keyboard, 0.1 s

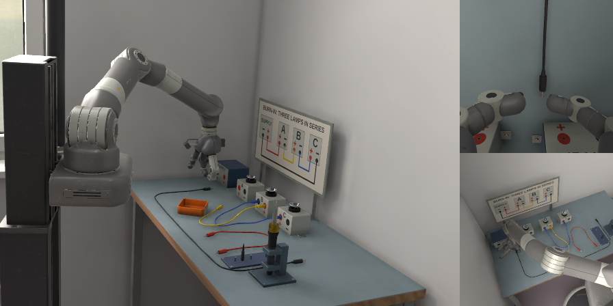R -42 628 2078, 3 100 4, -39 -3 92, 23, tips 0 -25 158, 30 123 159, 0 22 161, -30 124 157. Camera 1487, 2 24 97, 100 -7 0

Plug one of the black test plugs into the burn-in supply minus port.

> a1 f1 w1
